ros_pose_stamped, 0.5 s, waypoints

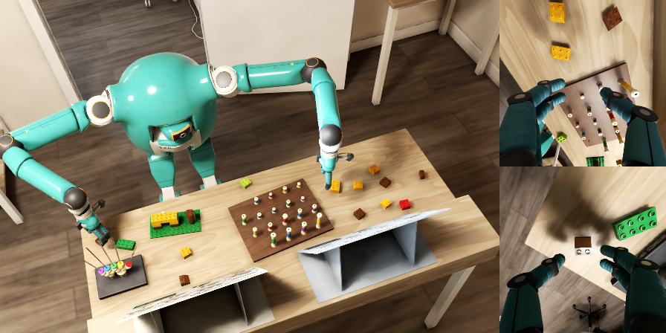R 410 -357 820, 0 -1 -100, 74 67 -1, 52, tips 0 -35 146, 12 34 146, -12 34 146. L 481 492 909, 0 0 -100, 95 -30 0, 52, tips 0 35 146, 12 -34 147, -12 -34 146. Base. Camera 1446 40 2362, -60 11 -79, 26 96 -6
right_pose: {position: {x: 0.4099, y: -0.3567, z: 0.8201}, orientation: {x: 0.405, y: 0.914, z: -0.005, w: 0.002}}
right_gripper: {position: 0.0518}
right_thumb: {thumb_x: 0.0000, thumb_y: -0.0353, thumb_z: 0.1456}
right_index: {index_x: 0.0115, index_y: 0.0336, index_z: 0.1461}
right_middle: {middle_x: -0.0115, middle_y: 0.0336, middle_z: 0.1463}
left_pose: {position: {x: 0.4814, y: 0.4924, z: 0.9090}, orientation: {x: -0.806, y: -0.591, z: -0.002, w: 0.001}}
left_gripper: {position: 0.0517}
left_thumb: {thumb_x: 0.0000, thumb_y: 0.0351, thumb_z: 0.1457}
left_index: {index_x: 0.0115, index_y: -0.0337, index_z: 0.1467}
left_middle: {middle_x: -0.0115, middle_y: -0.0338, middle_z: 0.1465}
base: {forward: 0.0000, left: 0.0000, turn_left: 0.000}

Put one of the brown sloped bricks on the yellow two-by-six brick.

right_pose: {position: {x: 0.4097, y: -0.3567, z: 0.7825}, orientation: {x: 0.409, y: 0.913, z: -0.005, w: 0.002}}
right_gripper: {position: 0.0406}
right_thumb: {thumb_x: 0.0000, thumb_y: -0.0281, thumb_z: 0.1452}
right_index: {index_x: 0.0115, index_y: 0.0293, index_z: 0.1461}
right_middle: {middle_x: -0.0115, middle_y: 0.0283, middle_z: 0.1463}
left_pose: {position: {x: 0.4814, y: 0.4924, z: 0.9089}, orientation: {x: -0.806, y: -0.591, z: -0.002, w: 0.001}}
left_gripper: {position: 0.0524}
left_thumb: {thumb_x: 0.0000, thumb_y: 0.0354, thumb_z: 0.1457}
left_index: {index_x: 0.0115, index_y: -0.0343, index_z: 0.1465}
left_middle: {middle_x: -0.0115, middle_y: -0.0340, middle_z: 0.1464}
base: {forward: -0.0001, left: -0.0001, turn_left: 0.000}
